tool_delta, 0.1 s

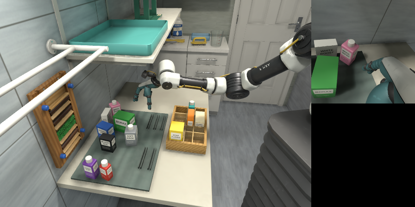R -79 557 885, -20 95 -23, -64 5 77, 96, tips 15 -12 123, 24 104 125, 7 106 125, -10 40 66, -22 39 59. Base. Camera 696, -1 54 84, 100 2 0

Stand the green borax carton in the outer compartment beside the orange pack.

R503498500500500500500t500500500i500502500m500500500r500500499l500500500 B512474535
